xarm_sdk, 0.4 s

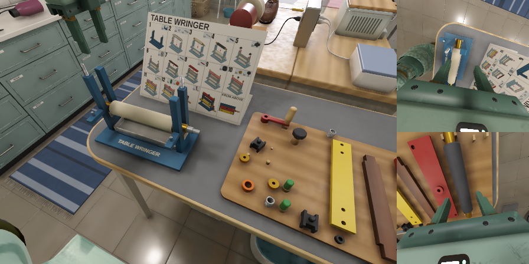R 545 -465 120, 0 -1 -100, -1 -100 1, 60. L 496 463 286, -1 1 -100, 100 5 0, 54. Base. Head 25 49. Camera 169 33 494, 60 28 -75, 42 -91 0
right.set_servo_cartesian([545.2, -464.8, 120.2, 179.6, 0.2, -0.8])
right.set_gripper_position(461)
left.set_servo_cartesian([496.0, 463.3, 286.4, -179.7, -0.5, 92.9])
left.set_gripper_position(415)
base.move(0.0, 0.0, 0.0)
head.move(24.6, 48.5)

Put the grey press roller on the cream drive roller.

right.set_servo_cartesian([552.9, -461.4, 69.4, 179.4, 0.7, -0.8])
left.set_servo_cartesian([496.0, 463.4, 286.5, -179.7, -0.5, 92.9])
base.move(-0.1, 0.1, 0.0)
